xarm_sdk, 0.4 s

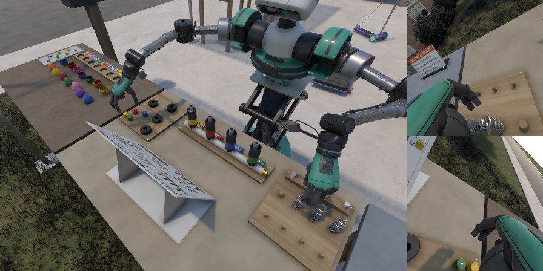R 690 -412 106, 0 -2 -100, 97 -22 0, 68, tips 15 6 124, 24 88 126, 6 89 125, -10 40 66, -21 39 60. L 569 391 110, 0 0 -100, -92 -40 1, 44, tips 15 -17 124, 24 -76 125, 7 -76 125, -10 -40 66, -21 -39 59. Base. Camera 991 375 699, -48 -48 -73, -67 74 -3
right.set_servo_cartesian([690.4, -411.7, 105.5, 179.8, 0.9, 77.2])
right.set_gripper_position(600)
right.move_thumb(15.1, 5.8, 124.4)
right.move_index(23.9, 88.4, 125.6)
right.move_middle(6.2, 88.8, 125.3)
right.move_ring(-10.1, 40.4, 66.4)
right.move_little(-21.0, 39.4, 59.7)
left.set_servo_cartesian([569.0, 391.2, 110.4, 179.7, -0.1, -66.3])
left.set_gripper_position(386)
left.move_thumb(14.8, -17.3, 124.3)
left.move_index(24.1, -75.8, 125.0)
left.move_middle(6.7, -76.1, 125.2)
left.move_ring(-9.8, -40.4, 66.1)
left.move_little(-21.2, -39.3, 59.2)
base.move(0.0, 0.0, 0.0)

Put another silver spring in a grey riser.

right.set_gripper_position(602)
right.move_thumb(15.2, 5.5, 124.4)
right.move_index(23.8, 88.6, 125.6)
right.move_middle(6.0, 89.3, 125.3)
right.move_ring(-10.2, 40.7, 66.0)
right.move_little(-21.5, 39.4, 59.0)
left.set_servo_cartesian([569.6, 392.4, 82.0, 179.7, -0.1, -65.8])
left.set_gripper_position(268)
left.move_thumb(14.9, -24.5, 124.3)
left.move_index(24.1, -68.9, 125.0)
left.move_middle(6.7, -67.5, 125.2)
left.move_ring(-9.9, -40.6, 66.2)
left.move_little(-21.4, -39.8, 58.7)
base.move(0.0, -0.1, 0.0)
